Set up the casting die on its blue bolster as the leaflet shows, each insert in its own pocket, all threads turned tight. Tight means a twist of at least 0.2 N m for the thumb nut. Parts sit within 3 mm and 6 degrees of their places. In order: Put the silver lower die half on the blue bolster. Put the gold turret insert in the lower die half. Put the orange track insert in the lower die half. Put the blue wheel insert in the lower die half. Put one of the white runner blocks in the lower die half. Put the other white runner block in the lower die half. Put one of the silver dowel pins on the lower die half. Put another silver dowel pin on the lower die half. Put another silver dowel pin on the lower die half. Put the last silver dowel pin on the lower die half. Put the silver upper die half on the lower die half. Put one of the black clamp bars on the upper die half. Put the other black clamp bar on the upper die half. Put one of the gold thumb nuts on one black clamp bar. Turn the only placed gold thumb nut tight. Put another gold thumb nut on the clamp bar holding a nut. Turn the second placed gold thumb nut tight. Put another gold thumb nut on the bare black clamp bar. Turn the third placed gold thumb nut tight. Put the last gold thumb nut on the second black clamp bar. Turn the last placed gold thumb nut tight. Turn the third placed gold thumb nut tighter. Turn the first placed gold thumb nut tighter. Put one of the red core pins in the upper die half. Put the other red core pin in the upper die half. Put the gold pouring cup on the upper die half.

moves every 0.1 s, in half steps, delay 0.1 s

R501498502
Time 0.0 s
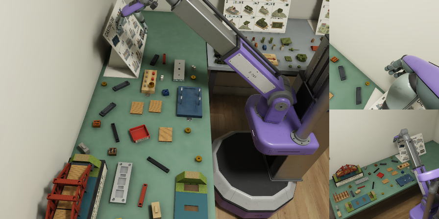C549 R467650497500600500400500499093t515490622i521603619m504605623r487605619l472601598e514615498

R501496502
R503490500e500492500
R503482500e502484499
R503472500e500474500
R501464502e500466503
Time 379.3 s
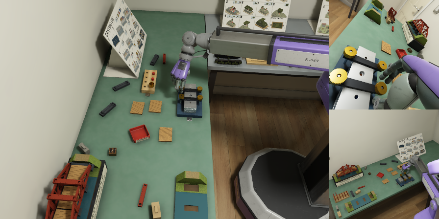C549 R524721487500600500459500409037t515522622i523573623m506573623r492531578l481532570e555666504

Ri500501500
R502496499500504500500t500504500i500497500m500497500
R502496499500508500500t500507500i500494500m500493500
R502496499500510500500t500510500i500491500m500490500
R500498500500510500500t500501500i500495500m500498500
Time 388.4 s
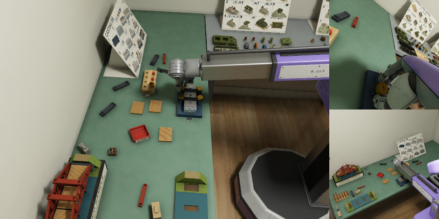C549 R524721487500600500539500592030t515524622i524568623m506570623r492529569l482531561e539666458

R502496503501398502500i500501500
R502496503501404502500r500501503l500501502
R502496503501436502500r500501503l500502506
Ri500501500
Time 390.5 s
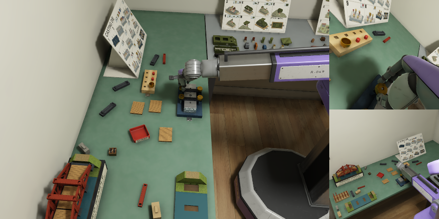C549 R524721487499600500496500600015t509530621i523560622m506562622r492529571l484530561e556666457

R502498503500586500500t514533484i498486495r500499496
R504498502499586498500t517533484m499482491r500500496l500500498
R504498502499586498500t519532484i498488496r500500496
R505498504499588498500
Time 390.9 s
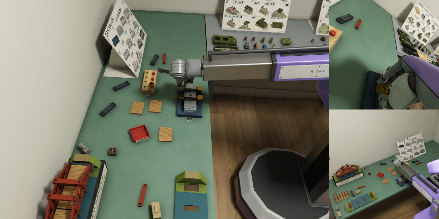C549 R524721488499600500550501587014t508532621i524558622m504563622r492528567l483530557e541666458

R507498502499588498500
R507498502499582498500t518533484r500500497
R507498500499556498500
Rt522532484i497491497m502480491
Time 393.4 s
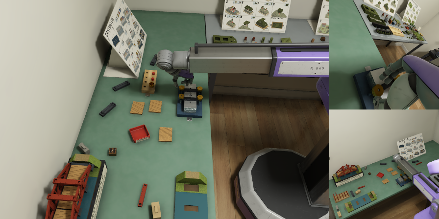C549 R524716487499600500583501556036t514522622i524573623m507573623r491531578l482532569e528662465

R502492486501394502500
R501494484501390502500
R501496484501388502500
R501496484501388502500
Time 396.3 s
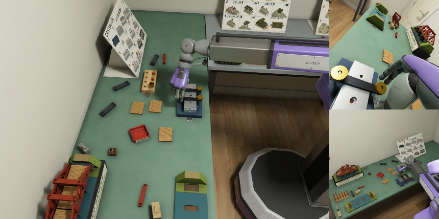C549 R523721472500600500465500407031t515524622i524572623m507570623r491531578l482532570e552666491

R503498500501510502500t500499500i500497500m500495500
R500498500500516500500i500496500
R501498502500542500500t501509497i499498499m500496498
R502498503500572500500t503523492i498490497m499490495r500499496l501499498
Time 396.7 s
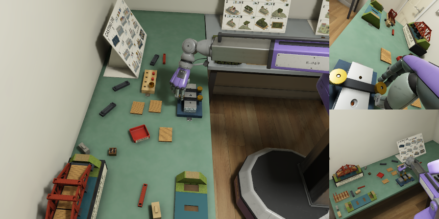C549 R523720472500600500457500410022t515527622i524564623m507563623r491531578l482532570e555666490

R506498501500590500500t504534485i497484495m499484492l501499496
R503498500500594500500t506534483i497481493m499482491r500499496l502499496
R502498499501596502500t508533484r500499496l502500496
R502498499501596502500i497482494m498483492r500499496l502500496
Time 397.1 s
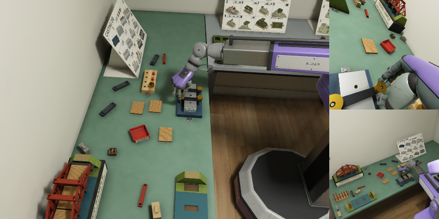C549 R523721472501600499422500438016t512531621i523563623m507562622r491531575l482531567e567665483

R503496498501596502500t511529487i498484495m497484493r500499496l501499496
R503496498501594502500t511527488i498487496m497487494r500499496l500499496
R503496498501596502500t511523491i498488497m499490496r500499496l500499496
R502498496502594499500t511520492i497490497m500494497r500499496
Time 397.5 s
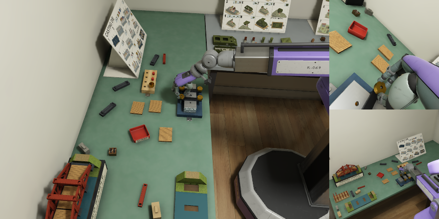C549 R523721473500600499400500505013t510532621i525562622m506559621r492529571l484530561e575665469

R500498497502596499500t511516494i498491498m501495498r500499496l501500498
R498498497503596500500t511514496i498492498m501496499r500500496
R498496497503596500500t510512496i498493498m500497499r500500496l500501499
R496498498503596500500t510512496
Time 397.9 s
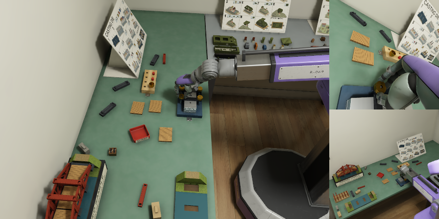C549 R524721473500600499423501564015t512532621i525564623m506560622r492528567l484530558e572665455

R496498498502596499500t510511497m500497499r500500497
R496498498502598499500t511514496i498491498
R494498499502598499500t511520492i498487497m500493497
R494498499502596499500t512522491r500501498
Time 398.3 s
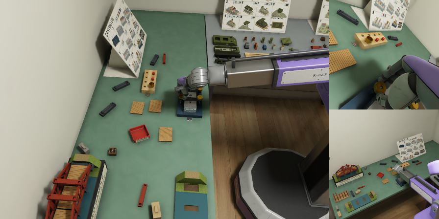C549 R524721472500600499468501595016t512531621i524564623m506560622r492528565l483531557e559665446

R496498501502596499500
R496498501499596498500t515520493i497489497
R497498502499596498500t515518493i497490497m500494497
R498498504499594498500t511516494
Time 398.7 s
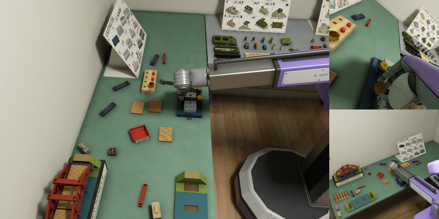C549 R524721472499600500539501592016t513531621i524563623m506561622r492529564l483531557e542666444

R499498506500584497500t510515495
R499498506500570497500t511516494
R499496506499544498500t513517494m500491497
Rt509519493
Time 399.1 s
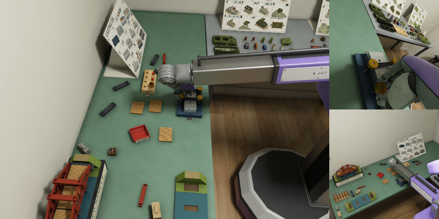C549 R523721472499600500582500558017t515530622i524562622m506562623r492529564l483531557e528666451

Rt506525489i498488496m500487494
Rt506526488m499485493
Rt506526489
R501498502500500500500t503513495i498494498m500493497r500500499
R503498500500496500500t500499500i500501500m501501500r500500499l499500500
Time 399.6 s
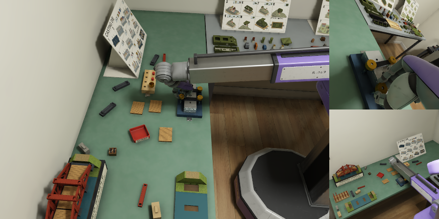C549 R523721472500600499586500551016t517531622i524561622m505562623r492529564l483531557e526666453

R503498500500492500500r499500500l499500500
R501498502500490500500t501499500i500501500m501501500r499500500l501500500
R501498502500472500500i500501500m500501500r500500501l501500500
R500498500500440500500t501499500i500501500m500501500r501500500
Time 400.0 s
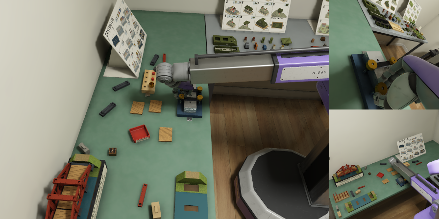C549 R523721472500600499583500556020t517528622i524563622m506565623r492529564l482531556e527666452

R502498499501412502500t500495500i500505500m500505500r500500501l500500501
R502496499501400502500t498496500i500506501m500507500r500501506l500499505
R503496500501400502500m500505500r499501507l500500509
R503496500501400502500m500501500r499501504l500500506
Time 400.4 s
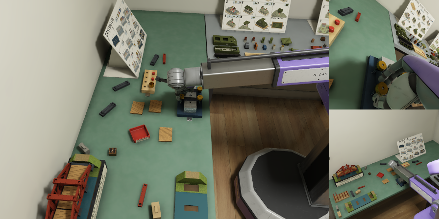C549 R523721472500600499539500592029t517525622i524568623m506571623r492529568l483530559e538666445

R504498502500398503500t499500500r499501503l499502506
R502498503500398503500t499500500r500501503l500502507
R502498503501420502500i500501500
R501496502501456502500r500501503
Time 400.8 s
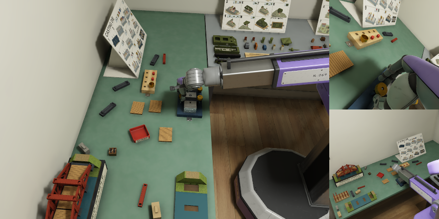C549 R523721473501600499473501596030t515525622i524570623m506570623r492531574l482532567e556665445

Rr500500502
R501498502r500500502
hold
hold
hold
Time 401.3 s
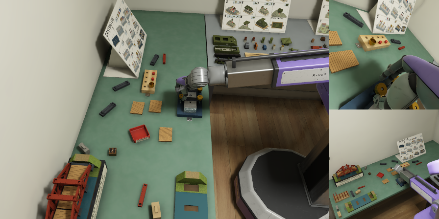C549 R523720473500600500462500593031t515525622i524571623m506570623r492531578l482532570e561665447

Rt500503500i500495500m500496500l500500501
Rt500507500i500493500m500492500
Rt500510500i500493500m500494500
Rt500499500i500493499m500494500
Rt500504499i499497500m500498499
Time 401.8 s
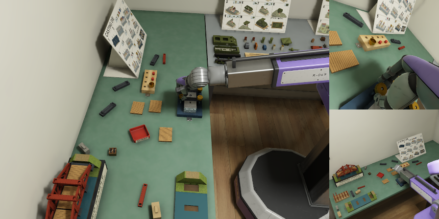C549 R523720472500600500462500593021t515528623i524564623m506564623r492531578l482532570e562665447

Rt502517493i498492498m500492496r500499497l501500498
Rt503531487i497487496m499487493r500499496l502499496
Rt504532486i498485496m499486494r500499496
Rt505534484i498484495m499486493r500499496l502500496
Rt506534483i497483495m500485493r500499496l502500496
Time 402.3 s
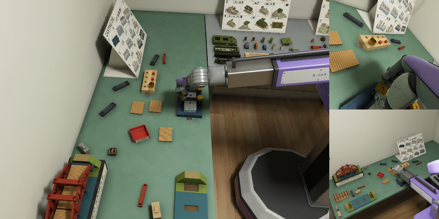C549 R523721472500600500462500593017t514530622i523561623m505561622r492531575l483531567e562665447

R502498503500518500500r500499496
R502498503500548500500r500499496l501499496
R502498503500574500500t505531485i498485495m500486493r500499496l500499496
R502498503500582500500t507529487i498487496m499488494r500499496
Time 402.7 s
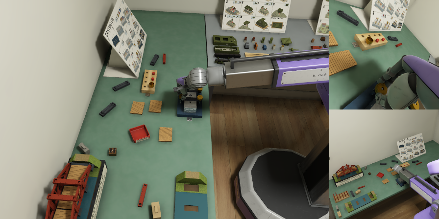C549 R523721472500600500475500597016t513530622i523561622m506561622r492529571l484531562e558665446

R502498503500586500500t510526489i498489497m499488495r500499496l500500498
R504498505500586500500t512524491i498492498m498488495r500499496l501501498
R504498505499586498500t513524490r500500496
R507498502499586498500t510521492i499496499m499488495l500501498
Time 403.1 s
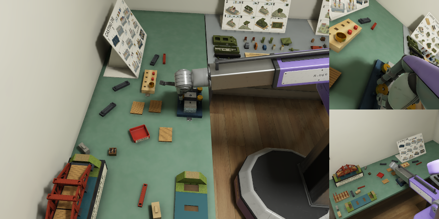C549 R522721473499600500530500595015t511530621i524557622m507564623r492528567l483530559e543666444

R505498504499586498500t511518493i498498499m500490496
R505498504499586498500t512516495i498499500m500492497r499501498
R504498502499568498500t512515495m500491496
R504498502499538498500t513520493i498494498m499488495l501500501
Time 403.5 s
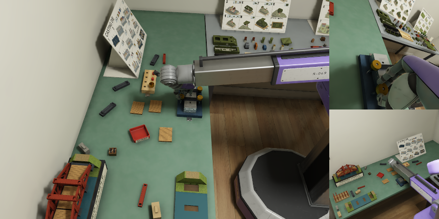C549 R523721473499600500577501564017t510530621i524559622m506564623r492529564l483531556e530666450

Rt504525489i498489497m499485493
Rt503530485i498487495m499482491
Rt503532484i498486495m499481491
R504498499t503525489i498490496m499486493r500500499
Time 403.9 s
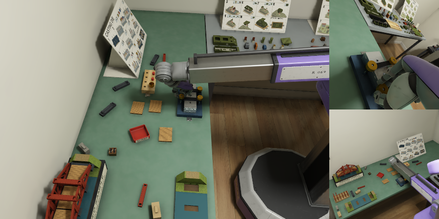C549 R523721473499600500586500551015t518531621i523559622m506563623r492529564l483531556e526666454

R504498499500498500500t501509497i499497499m500495498l500500501
R505498496500494500500t500499500i500501500m501501500r500500499l500500499
R505498496498490501500i500501501r499500500l500500499
R503498498497484500500t500499500i500501501m500501500r499500500l501500500
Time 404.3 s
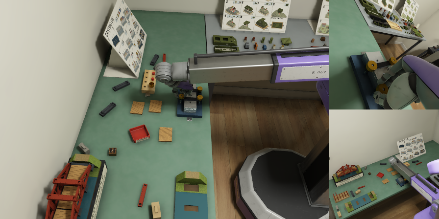C549 R523721473500600501585500552016t518530621i523559622m506563623r492529564l483531556e527666453

R502498499500454500500i499501500m500501500r500500501l500500501
R500500497500424500500t499498499i499502500m500503500r501500500
R500498497501404502500t498495500i500511501m500506500r500500503l500500502
R500498500501400502500t497494500i500510499m500505500r500499505l501499506
